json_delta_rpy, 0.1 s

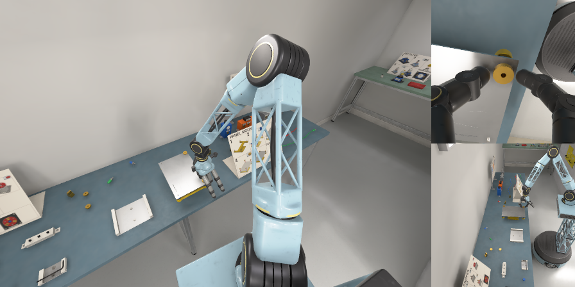R 573 -2 123, 0 0 -100, -96 -28 0, 33, tips 0 -29 176, 30 125 157, 0 27 178, -30 124 157. Base. Camera 16 170 927, 68 -30 -68, -40 -92 0

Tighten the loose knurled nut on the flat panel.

{}
